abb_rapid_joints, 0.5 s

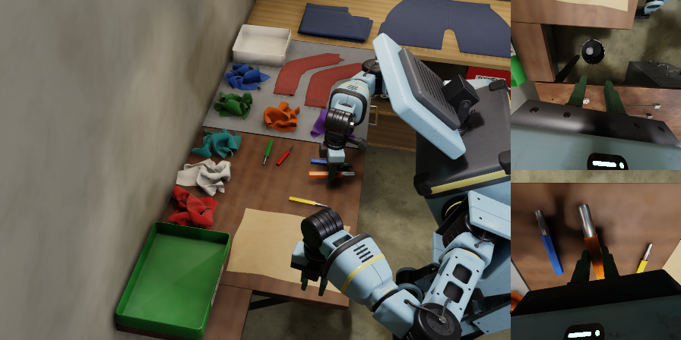R joints 109 45 -82 123 -98 94 -116, 424 -172 46, 1 0 -100, -23 97 0, 22. L joints 139 76 -93 118 -80 101 -57, 418 387 171, 0 0 -100, -98 17 0, 32. Torso joints 354. Base. Camera 399 1349 1387, 13 -74 -67, -98 -20 3
T_ROB_R: MoveAbsJ [109.1,44.6,-82.5,122.8,-97.7,93.8,-115.8], vmax, fine, tool0;
T_ROB_R: g_MoveTo 21.5;
T_ROB_L: MoveAbsJ [138.9,76.4,-93.2,118.2,-79.7,100.6,-57.4], vmax, fine, tool0;
T_ROB_L: g_MoveTo 32.0;
Set_torso [354.3];
Set_base [0.0,0.0,0.0];

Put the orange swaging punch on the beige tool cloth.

T_ROB_R: MoveAbsJ [111.1,36.9,-80.2,119.6,-95.3,97.1,-92.4], vmax, fine, tool0;
T_ROB_R: g_MoveTo 16.6;
T_ROB_L: MoveAbsJ [138.9,76.5,-93.3,118.2,-79.7,100.6,-57.5], vmax, fine, tool0;
Set_base [0.0,-0.2,0.0];
